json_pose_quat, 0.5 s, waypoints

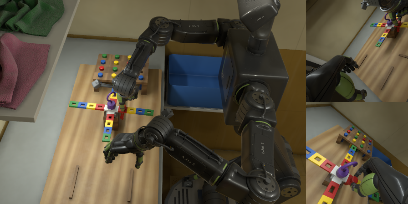R 475 10 134, 2 -1 -100, -6 -100 1, 8, tips 15 31 124, 15 62 126, 7 45 63, -10 42 56, -22 41 51. L 437 355 230, 0 2 -100, -90 44 1, 66, tips 15 -6 124, 21 -87 125, 4 -87 125, -13 -87 121, -27 -87 110. Base. Camera 388 1103 1161, -2 -74 -67, -100 -3 6
{"right": {"position": [0.475, 0.010, 0.134], "rotation": [0.005, 0.999, -0.030, 0.011], "gripper": 0.008, "thumb": [0.015, 0.031, 0.124], "index": [0.015, 0.062, 0.126], "middle": [0.007, 0.045, 0.063], "ring": [-0.010, 0.042, 0.056], "little": [-0.022, 0.041, 0.051]}, "left": {"position": [0.437, 0.355, 0.230], "rotation": [0.005, -0.531, 0.847, 0.007], "gripper": 0.066, "thumb": [0.015, -0.006, 0.124], "index": [0.021, -0.087, 0.125], "middle": [0.004, -0.087, 0.125], "ring": [-0.013, -0.087, 0.121], "little": [-0.027, -0.087, 0.110]}, "base": [0.000, 0.000, 0.000]}

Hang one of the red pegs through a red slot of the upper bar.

{"right": {"position": [0.475, 0.010, 0.131], "rotation": [0.005, 0.999, -0.029, 0.011], "gripper": 0.000, "thumb": [0.015, 0.041, 0.122], "index": [0.017, 0.052, 0.123], "ring": [-0.010, 0.043, 0.056], "little": [-0.021, 0.040, 0.052]}, "left": {"position": [0.437, 0.355, 0.231], "thumb": [0.015, -0.006, 0.125], "little": [-0.027, -0.090, 0.109]}}
